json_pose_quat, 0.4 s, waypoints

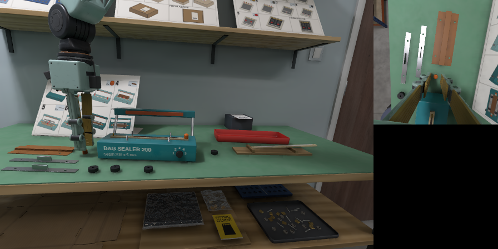R 792 -477 45, 0 0 -100, -13 -99 0, 34. Base. Camera 541 101 237, -14 -96 -23, -99 13 4
{"arm": {"position": [0.792, -0.477, 0.045], "rotation": [0.002, 0.998, -0.064, 0.002], "gripper": 0.034}, "base": [0.000, 0.000, 0.000]}

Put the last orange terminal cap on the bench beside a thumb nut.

{"arm": {"position": [0.744, -0.471, 0.112], "rotation": [0.000, 0.998, -0.064, 0.000]}, "base": [-0.001, 0.000, 0.000]}
